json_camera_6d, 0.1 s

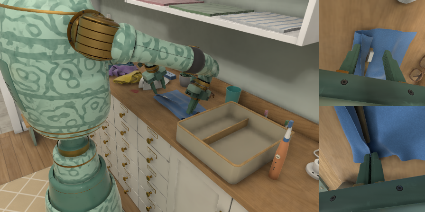R 139 25 1128, -37 89 25, 76 14 64, 2. L 0 -88 1260, 26 74 62, 80 -52 29, 44. Base. Camera 600, 3 -87 -49
{"right": {"position": [0.139, 0.025, 1.128], "rotation": [-0.533, -0.432, 0.728, 0.759, 0.137, 0.637], "gripper": 0.002}, "left": {"position": [0.000, -0.088, 1.260], "rotation": [-0.540, -0.426, 0.726, 0.802, -0.523, 0.289], "gripper": 0.044}, "base": [0.000, 0.000, 0.000]}

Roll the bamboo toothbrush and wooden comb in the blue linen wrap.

{"right": {"position": [0.139, 0.025, 1.128], "rotation": [-0.533, -0.431, 0.728, 0.758, 0.138, 0.637], "gripper": 0.003}, "left": {"position": [0.001, -0.086, 1.261], "rotation": [-0.539, -0.426, 0.726, 0.802, -0.522, 0.290], "gripper": 0.044}, "base": [0.000, 0.000, 0.000]}
